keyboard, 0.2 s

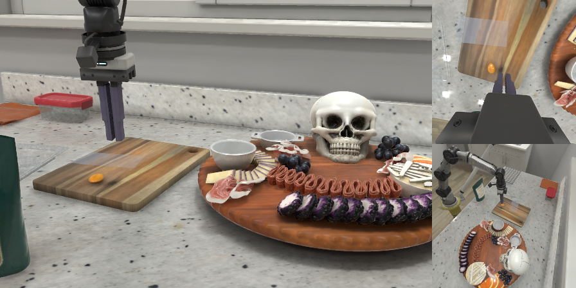R -175 223 716, 1 100 9, 98 0 -18, 5. Camera 1243, 0 32 95, 100 0 0

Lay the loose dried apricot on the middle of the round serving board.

> a8 f4 z35
